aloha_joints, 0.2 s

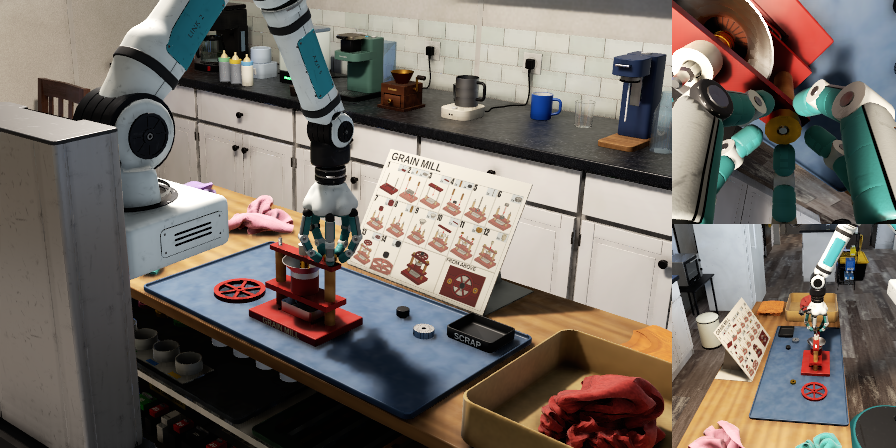R joints 4 35 119 0 27 102, 510 -27 178, 0 0 -100, -27 -96 0, 34, tips 0 -25 147, 24 -8 147, 14 21 147, -14 20 147, -24 -8 147. Torso joints 880. Base. Camera -710 -1021 804, 73 59 -34, 63 -78 0
[0.061, 0.606, 2.070, -0.003, 0.466, 1.789, 0.22, 0.000, -0.025, 0.147, 0.024, -0.008, 0.147, 0.014, 0.021, 0.147, -0.014, 0.020, 0.147, -0.024, -0.008, 0.147, 0.880, 0.000, 0.000, 0.000]

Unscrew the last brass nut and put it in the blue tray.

[0.063, 0.606, 2.070, -0.002, 0.469, 2.221, 0.15, 0.000, -0.019, 0.147, 0.019, -0.006, 0.147, 0.011, 0.015, 0.147, -0.012, 0.017, 0.147, -0.018, -0.006, 0.147, 0.880, 0.000, 0.000, 0.000]
